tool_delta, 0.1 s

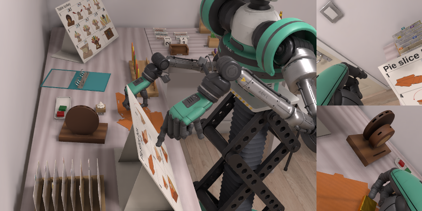R -44 931 1588, -2 100 0, -92 -1 -40, 16, tips 17 23 107, 18 62 108, 6 45 64, -10 42 58, -22 41 52. L 92 655 979, 0 100 0, 93 0 37, 72, tips 15 12 123, 16 -105 124, 6 -43 75, -10 -40 66, -21 -39 60. Base. Camera 978, 3 50 87, 100 -5 0

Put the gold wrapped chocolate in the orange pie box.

R501500502500500500485t500502498i501494498m500500500r500500500l501499500 L500500500500500500499t500500500i500500500m500500500r500500500l500500500 B500500500
